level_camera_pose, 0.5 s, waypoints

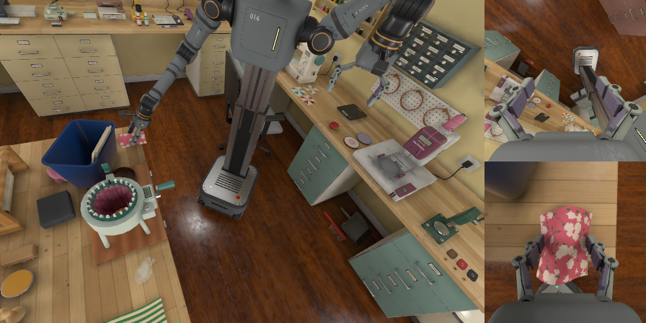R -414 879 791, -46 86 -21, -42 0 91, 76. L 368 313 534, 0 100 0, -94 0 33, 106. Camera 1756, 14 77 62, 98 -18 0
R396720448454586479458500591076 L592578384500600500406500533106

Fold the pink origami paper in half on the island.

R397719448455587479458500591066
